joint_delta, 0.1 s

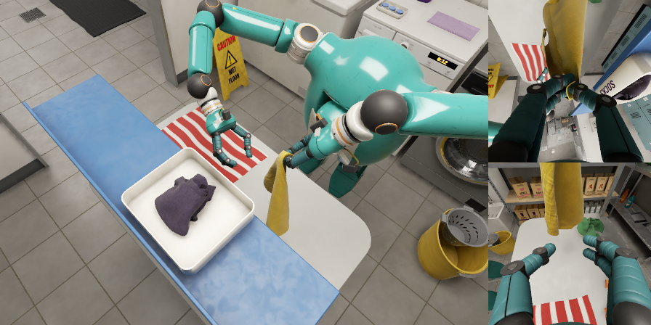R joints 97 84 -81 110 152 -36 22, 487 -105 1082, 17 86 -48, 99 -15 7, 41, tips 0 -30 146, 12 28 147, -12 28 146. L joints 154 64 -114 94 -37 57 51, 491 53 1243, 26 -48 -84, 97 13 22, 0, tips 0 3 145, 12 0 146, -12 -3 147. Torso joints 460. Base. Camera 845 239 1809, -41 -37 -83, -70 72 2

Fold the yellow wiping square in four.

R382522594513555509427499t500502500i500501500m500500500 L505500501499500504501500t500470479i500524485m500526484 T498 B500500500
